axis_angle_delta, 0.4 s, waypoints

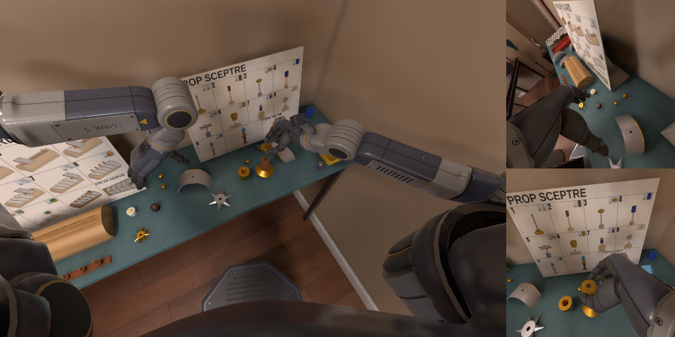R 475 -100 945, 4 64 -77, 100 -7 -1, 18, tips 15 23 124, 15 69 125, 6 44 67, -10 42 59, -22 41 54. L 410 190 973, 11 -7 -99, 17 -98 9, 96, tips 15 12 123, 21 -106 124, 4 -106 125, -13 -107 122, -28 -104 102. Base. Camera 102 -9 1420, 53 -7 -85, -12 -99 0

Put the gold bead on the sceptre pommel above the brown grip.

right position: 0.0 0.0 -2.5; rotation: -0.98 0.20 0.08 0.1; gripper: 0.4; thumb: 0.0 0.5 -0.1; index: 0.1 -0.5 0.0; middle: 0.0 0.0 0.0; ring: 0.0 0.0 0.0; little: 0.1 -0.1 0.0
left position: 0.0 0.0 0.0; rotation: -0.33 -0.94 0.12 0.1
base: 0.0 0.0 0.0
